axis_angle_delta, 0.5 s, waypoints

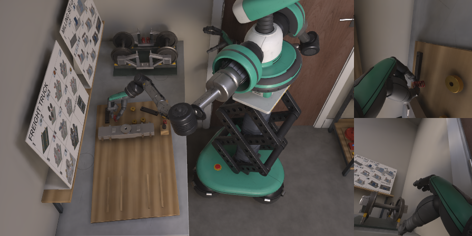R 363 -97 91, 70 69 -15, 29 -9 95, 96, tips 15 -12 123, 21 106 124, 4 106 125, -13 107 122, -28 104 102. L 448 529 41, -17 61 -77, -96 -27 0, 2, tips 15 -34 124, 16 -59 125, 7 -43 71, -10 -40 63, -21 -40 56. Base. Camera -365 1139 1299, 37 -48 -79, -80 -60 -1

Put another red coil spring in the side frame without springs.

right position: 0.0 0.0 0.0; thumb: 0.0 0.0 0.0; index: 0.0 0.0 0.0; middle: 0.0 0.0 0.0; ring: 0.0 0.0 0.0; little: 0.0 0.0 0.0
left position: 1.4 -4.3 6.8; rotation: 0.15 0.14 -0.98 9.4; gripper: 0.0; thumb: 0.2 -1.6 -0.5; index: 0.2 1.6 -0.6; middle: 0.0 0.0 -0.6; ring: 0.0 -0.1 -0.5; little: 0.0 -0.1 -0.4
base: 0.0 0.0 0.0
